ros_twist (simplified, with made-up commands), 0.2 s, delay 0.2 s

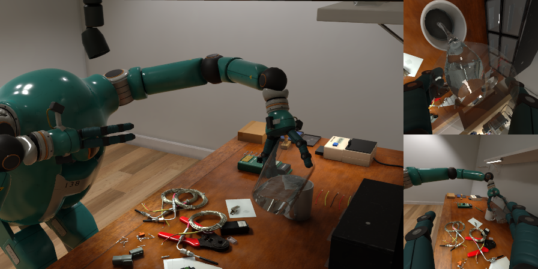R 403 -157 1055, 27 96 -7, 94 -25 22, 126, tips 0 -75 146, 12 74 147, -12 74 147. L 723 134 919, 36 -42 -83, 82 -29 50, 113, tips 0 73 145, 12 -58 148, -12 -57 148. Camera 1076 -882 1402, -48 81 -35, 86 51 -1

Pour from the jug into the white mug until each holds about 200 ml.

right_twist: {linear: {x: 0.000, y: 0.000, z: 0.000}, angular: {x: 0.00, y: 0.00, z: 0.00}}
right_gripper: {position: 0.126}
right_thumb: {thumb_x: 0.000, thumb_y: 0.000, thumb_z: 0.000}
right_index: {index_x: 0.000, index_y: 0.000, index_z: 0.000}
right_middle: {middle_x: 0.000, middle_y: 0.000, middle_z: 0.000}
left_twist: {linear: {x: -0.004, y: 0.004, z: 0.008}, angular: {x: -0.06, y: 0.02, z: 0.00}}
left_gripper: {position: 0.098}
left_thumb: {thumb_x: 0.000, thumb_y: 0.000, thumb_z: 0.000}
left_index: {index_x: 0.000, index_y: 0.000, index_z: 0.000}
left_middle: {middle_x: 0.000, middle_y: 0.000, middle_z: 0.000}
